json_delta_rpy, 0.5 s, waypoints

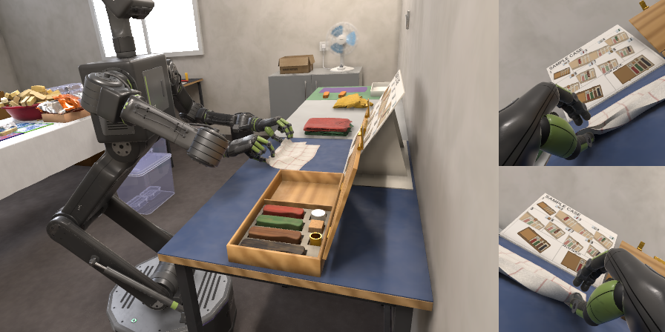R 450 21 30, 77 5 -64, 64 -12 76, 17, tips 15 31 124, 23 62 125, 7 63 125, -10 41 63, -21 39 59. L 505 226 26, 67 -38 -64, -61 23 -76, 17, tips 15 -31 124, 23 -63 125, 6 -63 125, -10 -40 63, -22 -41 57. Base. Camera 563 -1076 446, -15 91 -37, 99 13 -9

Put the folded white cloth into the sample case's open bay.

{"right": {"position": {"x": -27.7, "y": 9.3, "z": 15.9}, "rotation": {"roll": -0.1, "pitch": 2.5, "yaw": 2.0}, "grip": 0.38, "thumb": {"thumb_x": 0.1, "thumb_y": -13.2, "thumb_z": 0.0}, "index": {"index_x": 0.3, "index_y": 13.3, "index_z": 0.4}, "middle": {"middle_x": 0.0, "middle_y": 13.1, "middle_z": 0.0}, "ring": {"ring_x": 0.1, "ring_y": -1.1, "ring_z": 2.9}, "little": {"little_x": 0.4, "little_y": 0.1, "little_z": 0.4}}, "left": {"position": {"x": -25.6, "y": 17.6, "z": 19.7}, "rotation": {"roll": 1.4, "pitch": 2.0, "yaw": -1.4}, "grip": 0.44, "thumb": {"thumb_x": 0.4, "thumb_y": 17.5, "thumb_z": -0.3}, "index": {"index_x": 0.1, "index_y": -16.9, "index_z": 0.1}, "middle": {"middle_x": 0.0, "middle_y": -17.7, "middle_z": -0.4}, "ring": {"ring_x": 0.0, "ring_y": -0.1, "ring_z": 2.8}, "little": {"little_x": -0.1, "little_y": 1.0, "little_z": 1.8}}, "base": {"forward": 0.1, "left": -0.2, "turn_left": 0.0}}
